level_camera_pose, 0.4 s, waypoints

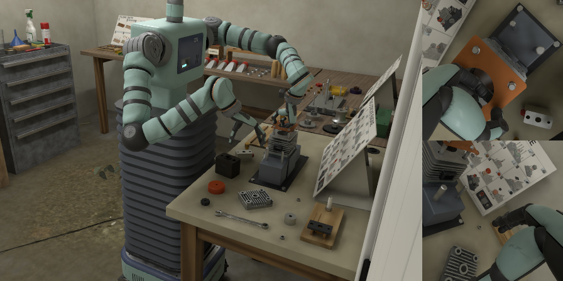R 129 502 1119, 0 100 0, 100 0 -4, 81, tips 13 -10 103, 18 89 104, 3 89 105. L 250 514 1305, -67 64 39, -60 -77 22, 0, tips 15 -30 90, 16 -43 91, 6 -37 53. Base. Camera 694, 1 41 91, 100 -3 0
R532626530500600500600500496081t500500500i500500500m500500500 L563629576433564539440423522000t500500500i500500500m500500500 B500500500

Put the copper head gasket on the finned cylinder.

L563631576434564539439424522000t501497499i500504498
